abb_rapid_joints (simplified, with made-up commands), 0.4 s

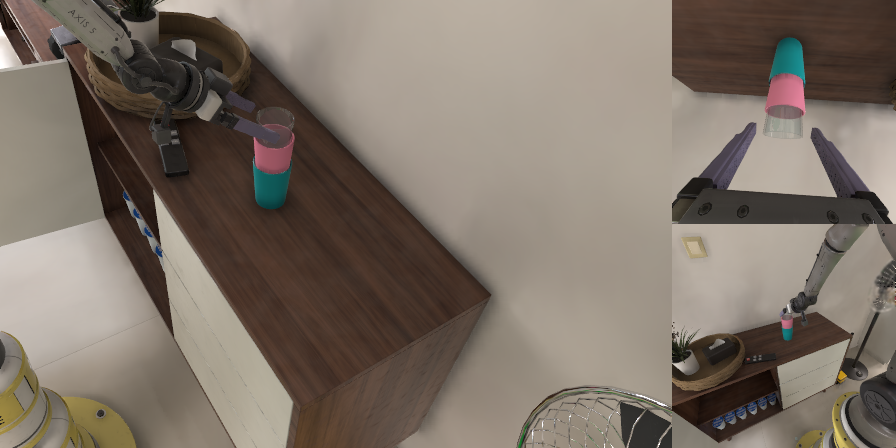R joints 3 5 38 103 0 -18 0, 539 -26 489, 79 -4 -61, 5 100 0, 80. Camera 132 -703 1089, 47 51 -72, 81 -57 13
MoveAbsJ [2.7,4.5,38.2,102.6,0.1,-17.9,0.0], v10, fine, tool0;
g_MoveTo 79.9;

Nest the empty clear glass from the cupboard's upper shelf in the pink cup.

MoveAbsJ [2.6,-7.8,36.0,112.2,0.6,-12.4,-0.4], v200, fine, tool0;
